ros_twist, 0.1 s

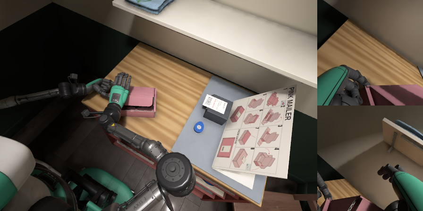R 562 39 981, 61 23 -76, 71 26 65, 96, tips 16 -36 106, 21 130 107, 4 130 108, -12 130 104, -31 124 84. L 576 108 921, 23 -91 -34, -94 -30 17, 50, tips 17 -2 124, 15 -90 125, 6 -44 74, -10 -40 66, -22 -39 60. Base. Camera 233 -308 1640, 46 19 -87, 48 -88 6

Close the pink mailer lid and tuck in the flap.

right_twist: {linear: {x: -0.071, y: -0.039, z: 0.027}, angular: {x: -0.02, y: 0.10, z: -0.07}}
right_gripper: {position: 0.096}
right_thumb: {thumb_x: 0.000, thumb_y: 0.000, thumb_z: 0.000}
right_index: {index_x: 0.000, index_y: 0.000, index_z: 0.000}
right_middle: {middle_x: 0.000, middle_y: 0.000, middle_z: 0.000}
right_ring: {ring_x: 0.000, ring_y: 0.000, ring_z: 0.000}
right_little: {little_x: 0.000, little_y: 0.000, little_z: 0.000}
left_twist: {linear: {x: 0.004, y: 0.000, z: -0.001}, angular: {x: 0.00, y: 0.00, z: 0.00}}
left_gripper: {position: 0.046}
left_thumb: {thumb_x: 0.003, thumb_y: -0.013, thumb_z: -0.002}
left_index: {index_x: 0.000, index_y: 0.000, index_z: 0.000}
left_middle: {middle_x: 0.000, middle_y: 0.000, middle_z: 0.000}
left_ring: {ring_x: 0.000, ring_y: 0.000, ring_z: 0.000}
left_little: {little_x: 0.000, little_y: 0.000, little_z: 0.000}
cmd_vel: {linear: {x: 0.000, y: 0.000}, angular: {z: 0.00}}
